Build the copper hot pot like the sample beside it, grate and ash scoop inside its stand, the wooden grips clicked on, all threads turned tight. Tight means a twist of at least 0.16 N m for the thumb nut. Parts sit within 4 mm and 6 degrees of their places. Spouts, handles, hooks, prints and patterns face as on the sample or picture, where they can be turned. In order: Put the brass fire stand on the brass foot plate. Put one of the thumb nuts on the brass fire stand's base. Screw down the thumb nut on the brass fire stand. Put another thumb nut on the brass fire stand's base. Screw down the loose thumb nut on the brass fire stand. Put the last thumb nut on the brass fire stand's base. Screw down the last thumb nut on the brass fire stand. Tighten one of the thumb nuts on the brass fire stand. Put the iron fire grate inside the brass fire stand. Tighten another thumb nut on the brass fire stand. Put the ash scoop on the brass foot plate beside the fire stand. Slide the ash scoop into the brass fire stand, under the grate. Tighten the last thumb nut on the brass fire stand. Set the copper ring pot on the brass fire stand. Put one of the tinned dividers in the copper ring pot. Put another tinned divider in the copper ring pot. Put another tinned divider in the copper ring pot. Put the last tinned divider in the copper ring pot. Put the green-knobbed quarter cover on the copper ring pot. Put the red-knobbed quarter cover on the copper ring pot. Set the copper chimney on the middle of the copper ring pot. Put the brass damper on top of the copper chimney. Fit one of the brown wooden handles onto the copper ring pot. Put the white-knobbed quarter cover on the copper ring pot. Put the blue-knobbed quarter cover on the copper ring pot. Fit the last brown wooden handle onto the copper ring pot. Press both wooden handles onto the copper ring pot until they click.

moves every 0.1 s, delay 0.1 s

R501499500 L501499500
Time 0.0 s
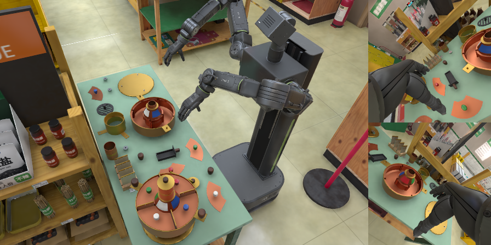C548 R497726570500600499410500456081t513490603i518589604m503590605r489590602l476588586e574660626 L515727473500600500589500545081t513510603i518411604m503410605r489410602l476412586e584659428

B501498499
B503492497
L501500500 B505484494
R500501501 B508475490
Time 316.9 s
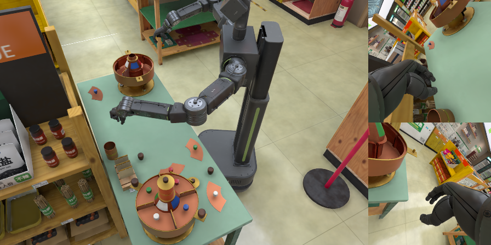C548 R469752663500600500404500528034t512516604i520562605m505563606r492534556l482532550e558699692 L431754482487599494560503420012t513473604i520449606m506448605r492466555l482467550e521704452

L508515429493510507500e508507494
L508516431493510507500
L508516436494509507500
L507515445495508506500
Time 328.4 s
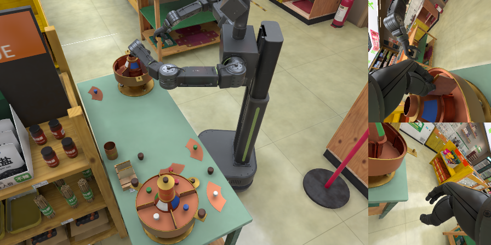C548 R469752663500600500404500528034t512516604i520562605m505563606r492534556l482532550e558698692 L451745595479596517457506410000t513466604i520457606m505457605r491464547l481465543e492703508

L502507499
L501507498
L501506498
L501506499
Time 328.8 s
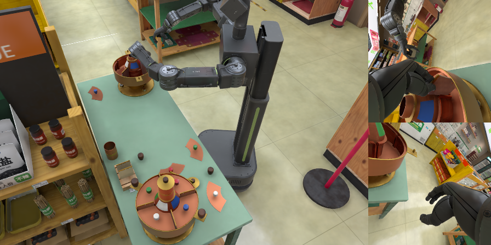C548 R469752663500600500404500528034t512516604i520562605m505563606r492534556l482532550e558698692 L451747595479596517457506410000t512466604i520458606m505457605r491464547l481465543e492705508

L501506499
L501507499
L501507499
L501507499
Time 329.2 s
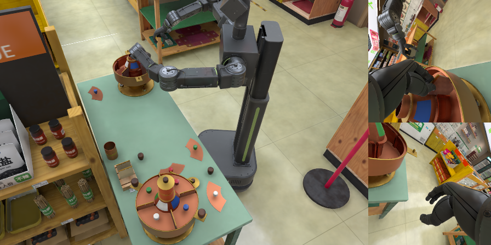C548 R469752663500600500404500528034t512516604i520562605m505563606r492534556l482532550e558698692 L451750595479596517457506410000t512466604i520458606m505457605r491464547l481465543e492706508

L502506499
hold
hold
L501500498
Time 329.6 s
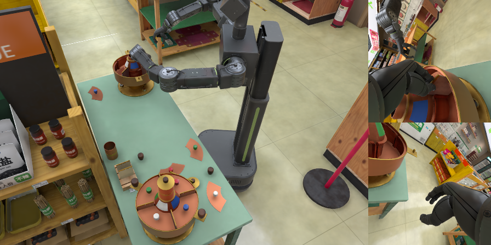C548 R469752663500600500404500528034t512516604i520562605m505563606r492534556l482532550e558698692 L451752595479596517457506410000t512466604i520458606m505457605r491464547l481465543e492707508

hold
hold
L501499499t507461474i492525485
Lt503479491i496513494m499510495
Lt500501500i499500500m500501500
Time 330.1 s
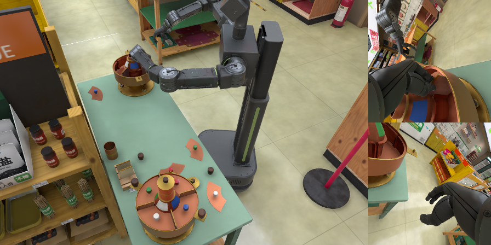C548 R469752663500600500404500528034t512516604i520562605m505563606r492534556l482532550e558698692 L451752595479596517457506410000t512466604i520458606m505457605r491464547l481465543e492708508

Li499499500m500499500
Lt499501499i498498500m500498499
Lt500500499i500498499m500498499
Lt500502500i500497500m500497500
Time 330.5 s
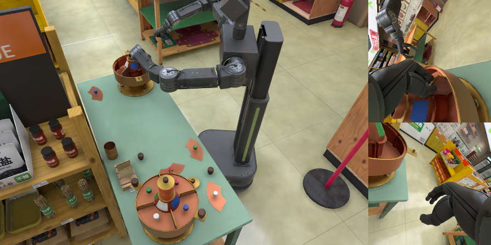C548 R469752663500600500404500528034t512516604i520562605m505563606r492534556l482532550e558698692 L451752595479596517457506410001t513469604i520456606m506455605r491464547l481465543e492708508

Lt500505500i500492499m499495500r500500502l500500502
Lt500504501i500494500r500500503l500502504
Lt500501500i500497500m500497500r500501503l501502505
Lr500502505l501501503
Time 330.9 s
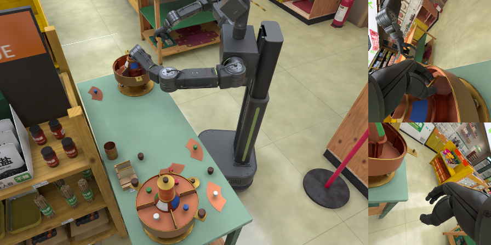C548 R469752663500600500404500528034t512516604i520562605m505563606r492534556l482532550e558698692 L451752595479596517457506410010t512473604i520449605m505450605r491464549l481465545e492708508

Lt500499500
Lr500500502l500500501
Lr500500502l500500501
Ll500500501
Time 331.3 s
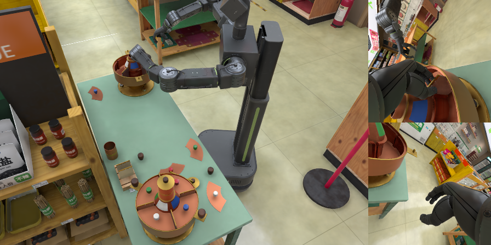C548 R469752663500600500404500528034t512516604i520562605m505563606r492534556l482532550e558698692 L451752595479596517457506410011t512472604i520449605m506449605r491466553l482466548e492708508

Ll500500501
hold
R501497499 L501498499r500500501
R501491499 L501492499
R501482499 L501483497500499500500
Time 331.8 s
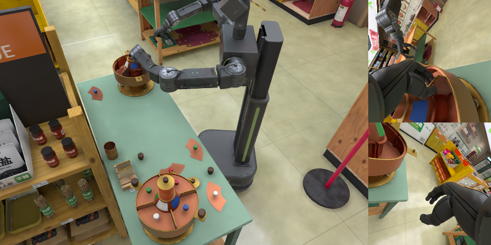C548 R469752663500600500404500528034t512516604i520562605m505563606r492534556l482532550e558698692 L451751595479596517457506410011t512472604i520449605m506449605r491466555l481466549e492707508

R501468499e500498500 L503472492500495499500e501482492
R501457499e501493499 L504464484499490498500e501474482
R501452499e500490499 L506463475498484497500
R502454498 L508466467498480496500
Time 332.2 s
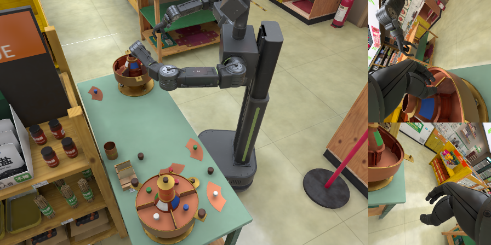C548 R469742664500600500404500528034t512516604i520562605m505563606r492534556l482532550e559697692 L452743592479597515463506407011t512472604i520449605m506449605r491466556l481466549e492703505

R502462498 L509470463498477495500
R501472499 L509473461498476494500
L508475461498476494500
R501492500 L508477461498476494500
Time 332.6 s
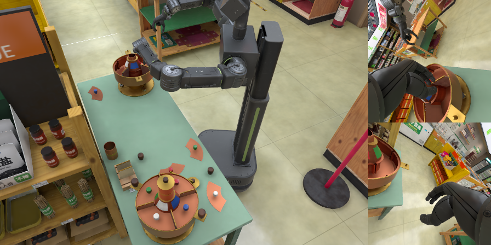C548 R469731663500600500404500528034t512516604i520562605m505563606r492534556l482532550e559694692 L454734581481598507487505401011t512472604i520449605m506449605r491466556l481466549e495693493

R501497499 L508477461499476494500e519475467
L508478461499476494500
L508478461500475494500
L508479461500475494500
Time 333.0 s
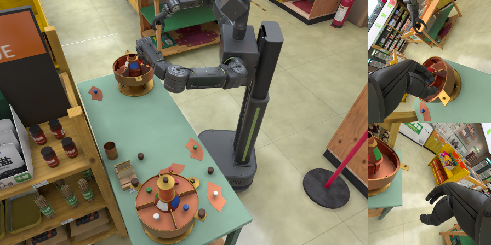C548 R469730663500600500404500528034t512516604i520562605m505563606r492534556l482532550e559693692 L456726567487599501518503402011t512472604i520449605m506449605r491466556l481466549e502684479

L508480460500475494500
L508481460501476494500
L508482461501476494500e524486475
L508484463501478494500
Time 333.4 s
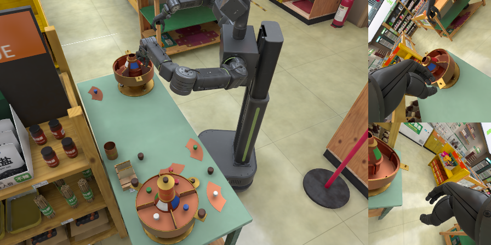C548 R469730663500600500404500528034t512516604i520562605m505563606r492534556l482532550e559693692 L458720555493600499541502409011t512472604i520449605m506449605r491466556l481466549e508680472

L507488468501480495500
L506492473501484496500
L504497480501488497500
L503500486501492498500
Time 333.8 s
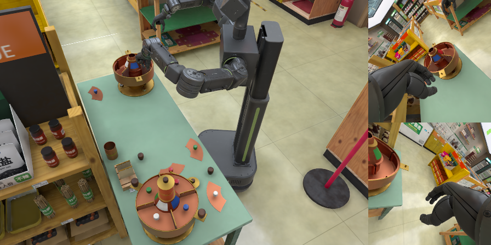C548 R469730663500600500404500528034t512516604i520562605m505563606r492534556l482532550e559693692 L460717545499600500561501421011t512472604i520449605m506449605r491466556l481466549e516677464

L502502492
hold
hold
hold
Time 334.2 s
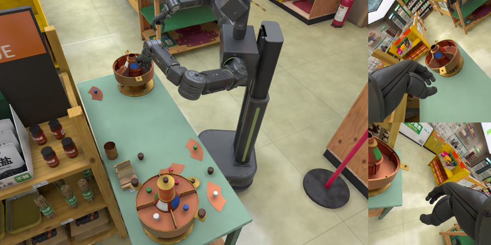C548 R469730663500600500404500528034t512516604i520562605m505563606r492534556l482532550e559693692 L461717543500600500564500423011t512472604i520449605m506449605r491466556l481466549e517678462

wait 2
B500501501
B500505507
B500512517
B499521530
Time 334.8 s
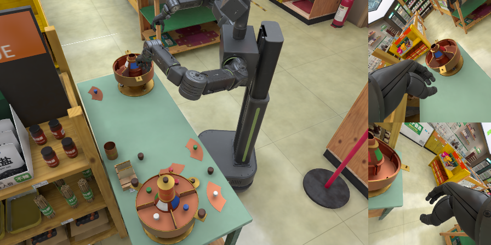C548 R468730661500600500404500527034t512516604i520562605m505563606r492534556l482532550e558693691 L461717541500600500565500424011t512472604i520449605m506449605r491466556l481466549e517678461

B498530542
B498538552
B497544561
B496549569
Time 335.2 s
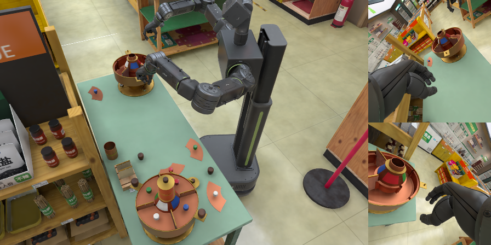C548 R457730631500600500401500514034t512516604i520562605m505563606r492534556l482532550e544693675 L465717511500600500574500433011t512472604i520449605m506449605r491466556l481466549e530678442

B495553576
B495556580
B495558582
B495558582
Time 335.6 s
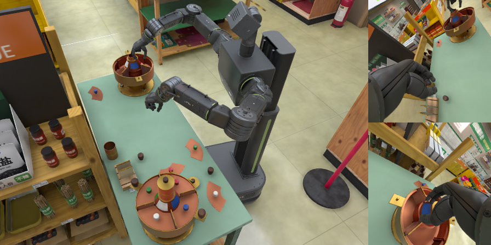C548 R446730579500600500400500492034t512516604i520562605m505563606r492534556l482532550e523693642 L480717463500600500587500451011t512472604i520449605m506449605r491466556l481466549e557678411

B495557581
B495555577
B496551572
B496546565
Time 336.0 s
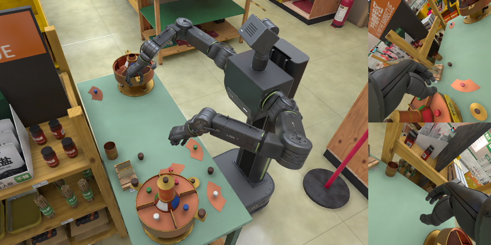C548 R449729516500600500405500468034t512516604i520562605m505563606r492534556l482532550e506693592 L511717413500600500597500474011t512472604i520449605m506449605r491466556l481466549e604677379

B497540557
B498533546
B499525535
B499517524
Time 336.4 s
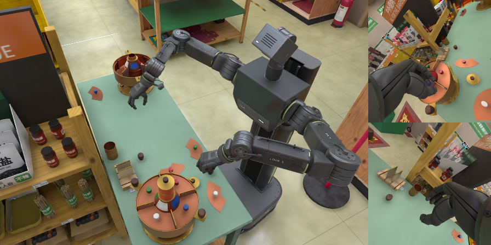C548 R457729485500600500410500456034t512516604i520562605m505563606r492534556l482532550e503693570 L532717390499600500599501487011t512472604i520449605m506449605r491466556l481466549e625678370

B500508512
hold
hold
hold
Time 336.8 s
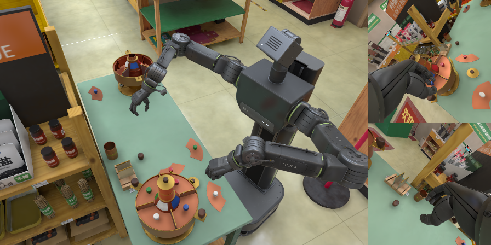C548 R459729478500600500412500453034t512516604i520562605m505563606r492534556l482532550e503693561 L537717386500600500599500490011t512472604i520449605m506449605r491466556l481466549e633677368

hold
hold
hold
hold
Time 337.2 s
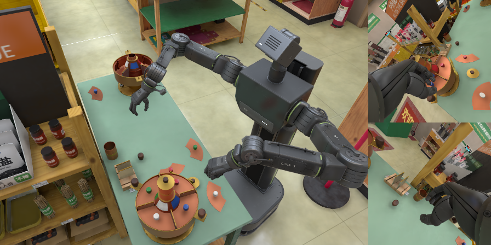C548 R459730478500600500412500453034t512516604i520562605m505563606r492534556l482532550e503693561 L537717386500600500599500490011t512472604i520449605m506449605r491466556l481466549e633678368

hold
R500501498500498500500t501504500i500495500m500495500
R499503494501495501500t501510500m500489500
R498507487502489501500t500510500i500495500m500494500
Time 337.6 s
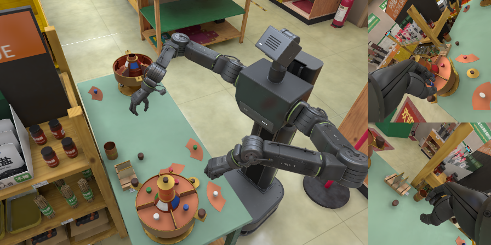C548 R459730478500600500412500452029t512518604i520559605m505560606r492534556l482532550e503693561 L537717386500600500599500490011t512472604i520449605m506449605r491466556l481466549e633678368

R496510481503484502500t500504500i500495500m500494499
R494513476503480503500t500503500i500495500
R493516473503477503500t500503499i499497499m500496499r500500499
R493517471503476504500t500501500i500498500m500499500r500499500
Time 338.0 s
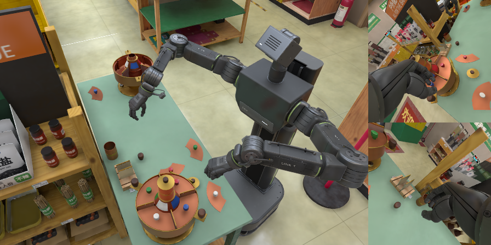C548 R457733472498600503422500438014t513526604i520553605m505552605r492534556l482532550e501693558 L537717386500600500599500490011t512472604i520449605m506449605r491466556l481466549e633678368

R493517471503475504500t500504499i500497499m500498499
R493517471503475504500t501512496i499493498m500495498r500500498l500501499
R493517471503475504500t500501500i500499500m500499500r500501500l500501500
R493517471502475505500t500496501i500502501m500503501e490500472
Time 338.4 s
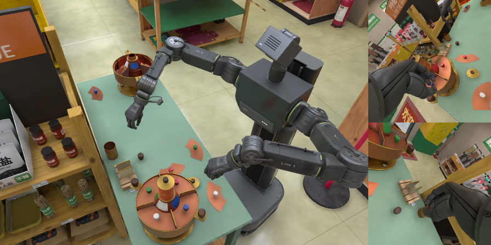C548 R454739463493600506442501419002t513534602i519548604m505548603r492534555l482533549e497693551 L537717386500600500599500490011t512472604i520449605m506449605r491466556l481466549e633677368

R493517470501475505500t499493502r500500501l500500501
R493517471501475505500
R493518471501475505500
R493518471501474506500
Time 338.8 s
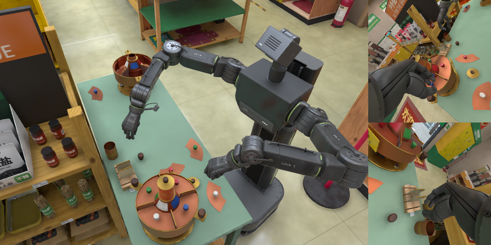C548 R451745453486599505467501406012t512527604i520551605m505552605r492534556l482533550e494693542 L537717386500600500599500490011t512472604i520449605m506449605r491466556l481466549e633678368

R493518471500474506500
R493518471500474506500
R493518472500475505500
R493519472499475505500
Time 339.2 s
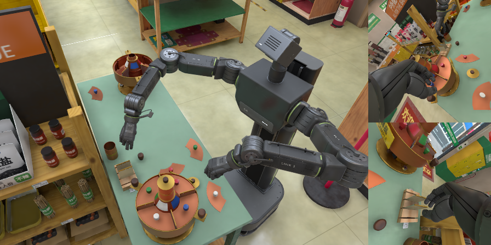C548 R448751444479598501495500400012t512527604i520551605m505552605r492534556l482533550e492697532 L537717386500600500599500490011t512472604i520449605m506449605r491466556l481466549e633678368

R493520472499475505500
R493520472498475506500
R493520474498476506500
R494519477498479505500
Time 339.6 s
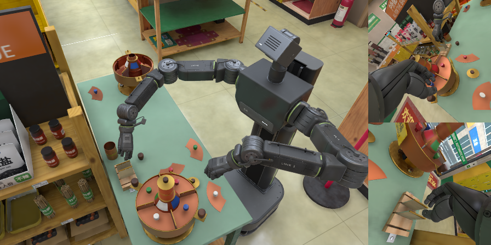C548 R444757434475597494522500402012t512527604i520551605m505552605r492534556l482533550e490704520 L537717386500600500599500490011t512472604i520449605m506449605r491466556l481466549e633678368

R495518481498482504500
R497516486499487503500
R498513491499491502500
R500509495
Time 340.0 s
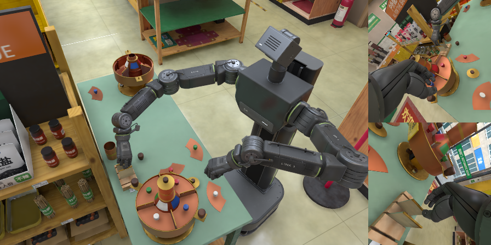C548 R442763428473595488541500409012t512527604i520551605m505552605r492534556l482533550e492711509 L537717386500600500599500490011t512472604i520449605m506449605r491466556l481466549e633677368

hold
hold
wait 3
R501502501
R501506501
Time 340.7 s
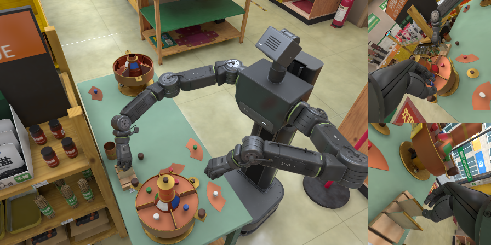C548 R442765427472595487543500410012t512527604i520551605m505552605r492534556l482533550e492713505 L537717386500600500599500490011t512472604i520449605m506449605r491466556l481466549e633678368

R502512500
R502515500
R502515500500500501500
R501512501
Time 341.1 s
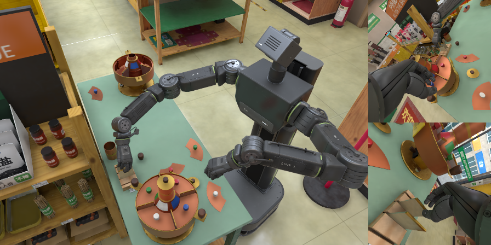C548 R442768426473595487543500410012t512527604i520551605m505552605r492534556l482533550e493714505 L537717386500600500599500490011t512472604i520449605m506449605r491466556l481466549e633678368

hold
hold
hold
hold
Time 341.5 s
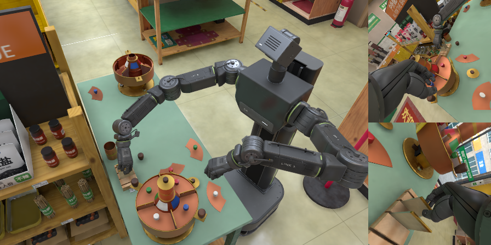C548 R442771426472595487543500410012t512527604i520551605m505552605r492534556l482533550e493716504 L537717386500600500599500490011t512472604i520449605m506449605r491466556l481466549e633678368

hold
hold
R502499501e500497496
hold
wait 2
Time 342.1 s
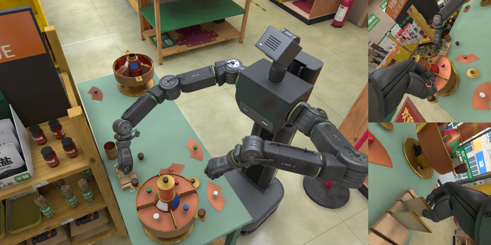C548 R442772427472595487543500410012t512527604i520551605m505552605r492534556l482533550e493715504 L537717386500600500599500490011t512472604i520449605m506449605r491466556l481466549e633677368

hold
Rt500502500i500498500m500498500
Rt500504500i500496500m500496500
Ri500496500
Rt500504500i500495500m500496500
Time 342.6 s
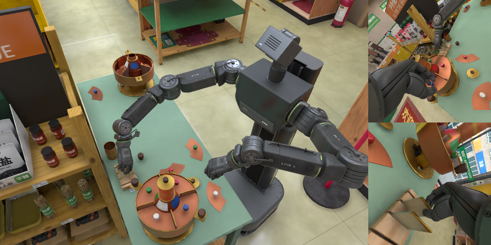C548 R442771427472595487543500410007t512529604i520549605m505549605r492534556l482533550e493715504 L537717386500600500599500490011t512472604i520449605m506449605r491466556l481466549e633677368

Rt500503500i500495500m500496500
Rt500503500i500495500m500496500
Rt500499500i500499500m500496500
Rt501509497i499495498m500497498
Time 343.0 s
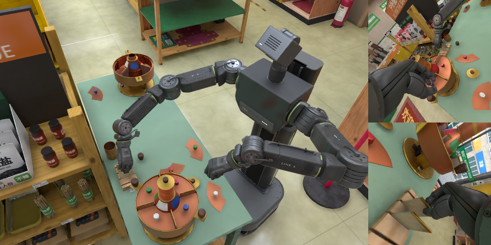C548 R442771426472595487543500410001t512531605i520544606m505545605r492534556l482533550e493715504 L537717386500600500599500490011t512472604i520449605m506449605r491466556l481466549e633677368

Rt504526487i497488494m499490494r500500498l500500498
Rt507539474i495481489m498484488
Rt507540471i494479487m499482487r500500497l501500498
Rt507539472i494478487m499481487l501500498
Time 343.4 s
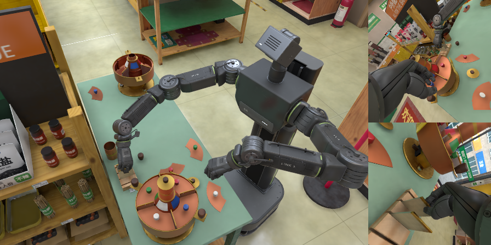C548 R442772426472595487543500410000t513535603i520543605m505544604r492534553l482533548e493715504 L537717386500600500599500490011t512472604i520449605m506449605r491466556l481466549e633677368

Ri494478487r500500498
Rr500500498l500500498
Rr500500498l500500498
hold
Rr500500498l500500498
R502495501
R502488501
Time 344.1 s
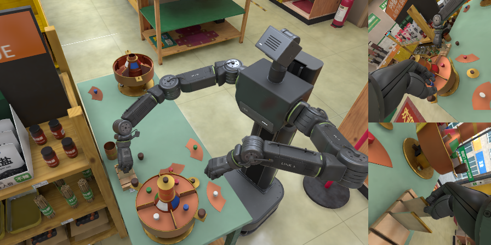C548 R442772426472595487543500410000t512535603i520543605m505544604r492534550l482533544e493715504 L537717386500600500599500490011t512472604i520449605m506449605r491466556l481466549e633677368

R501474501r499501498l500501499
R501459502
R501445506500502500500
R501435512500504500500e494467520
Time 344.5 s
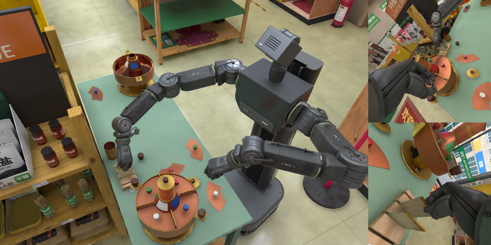C548 R442765426472595487543500410000t512535603i520543605m505544604r491534548l482534543e492712506 L537717386500600500599500490011t512472604i520449605m506449605r491466556l481466549e633677368

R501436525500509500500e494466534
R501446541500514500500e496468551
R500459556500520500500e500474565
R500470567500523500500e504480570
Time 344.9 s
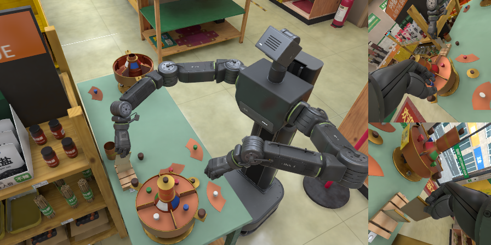C548 R442746433470595489536500407000t512535603i520543605m505544604r491535548l482534543e491702516 L537717386500600500599500490011t512472604i520449605m506449605r491466556l481466549e633677368

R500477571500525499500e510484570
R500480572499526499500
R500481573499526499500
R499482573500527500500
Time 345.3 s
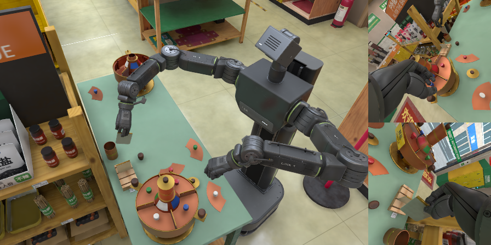C548 R442737454469595497510500401000t512535603i520543605m505544604r491535548l482534543e493695540 L537717386500600500599500490011t512472604i520449605m506449605r491466556l481466549e633677368

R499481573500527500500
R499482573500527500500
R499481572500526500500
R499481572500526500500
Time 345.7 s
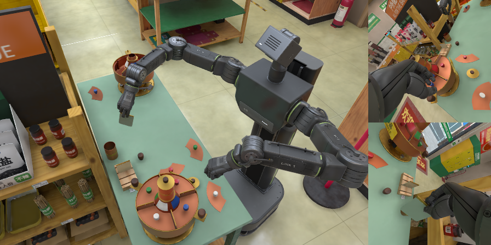C548 R442731478469595505481499402000t512535603i520543605m505544604r491535548l482534543e501696559 L537717386500600500599500490011t512472604i520449605m506449605r491466556l481466549e633677368

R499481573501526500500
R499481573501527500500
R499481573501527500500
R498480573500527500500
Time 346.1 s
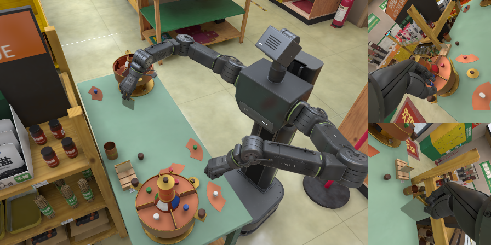C548 R442726501472595513454498411000t512535603i520543605m505544604r491535548l482534543e510701572 L537717386500600500599500490011t512472604i520449605m506449605r491466556l481466549e633677368

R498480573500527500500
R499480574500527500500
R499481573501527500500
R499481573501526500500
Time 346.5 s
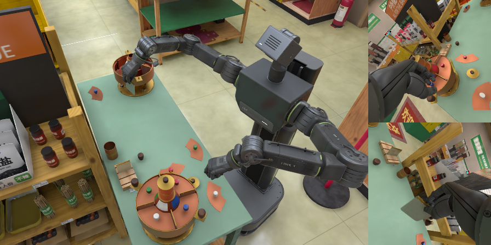C548 R441720525477595520430498429000t512535603i520543605m505544604r491535548l482534543e518705580 L537717386500600500599500490011t512472604i520449605m506449605r491466556l481466549e633677368

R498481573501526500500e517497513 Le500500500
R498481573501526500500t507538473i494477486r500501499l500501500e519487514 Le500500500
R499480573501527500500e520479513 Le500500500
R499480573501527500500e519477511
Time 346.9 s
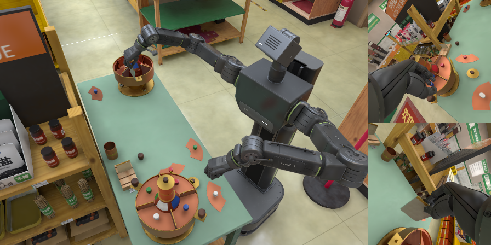C548 R441714548483595525413498452000t512535603i520543605m505544604r491535547l482534543e525705584 L537717386500600500599500490011t512472604i520449605m506449605r491466556l481466549e633677368

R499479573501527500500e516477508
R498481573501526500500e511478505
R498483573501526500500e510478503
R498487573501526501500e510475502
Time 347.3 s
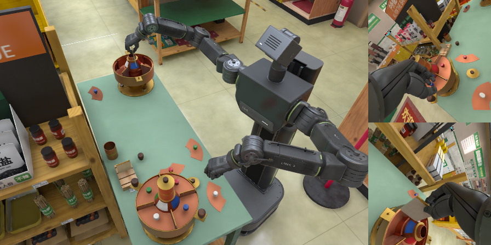C548 R441708572492595529402498479000t512535603i520543605m505544604r491535547l482535543e530698588 L537717386500600500599500490011t512472604i520449605m506449605r491466556l481466549e633677368

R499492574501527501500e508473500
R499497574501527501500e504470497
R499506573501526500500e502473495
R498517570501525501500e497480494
